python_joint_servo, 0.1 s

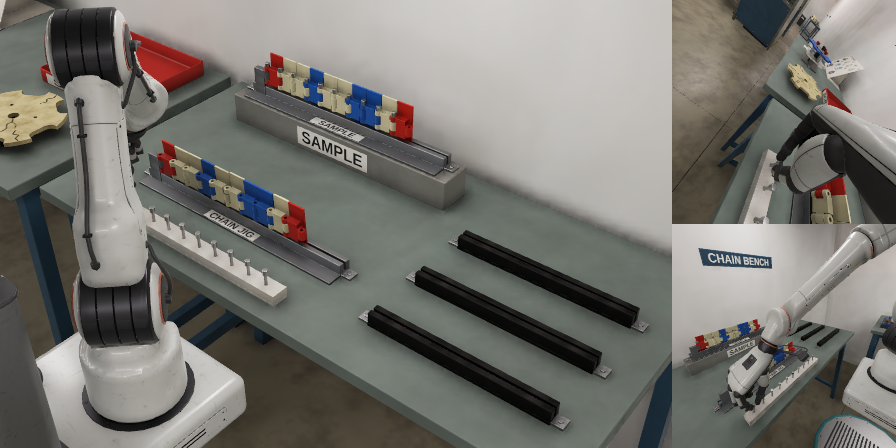R joints -46 13 120 47 26 -92, 390 452 69, 10 -2 -99, 11 99 0, 0, tips 22 49 176, 24 77 178, 9 62 103, -14 57 92, -30 56 83. Torso joints 516. Base. Camera -471 -874 1097, 60 53 -60, 65 -76 -2
arm.servo_j([-0.800, 0.227, 2.091, 0.813, 0.453, -1.609])
arm.gripper.move(0.000)
arm.move_thumb(0.022, 0.049, 0.176)
arm.move_index(0.024, 0.077, 0.178)
arm.move_middle(0.009, 0.062, 0.103)
arm.move_ring(-0.014, 0.057, 0.092)
arm.move_little(-0.030, 0.056, 0.083)
torso.move(0.516)
base.move(0.000, 0.000, 0.000)

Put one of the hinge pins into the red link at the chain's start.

arm.servo_j([-0.799, 0.198, 2.073, 0.716, 0.481, -1.518])
arm.move_thumb(0.022, 0.056, 0.174)
arm.move_index(0.024, 0.070, 0.176)
arm.move_middle(0.009, 0.062, 0.098)
arm.move_ring(-0.014, 0.057, 0.088)
arm.move_little(-0.029, 0.057, 0.079)
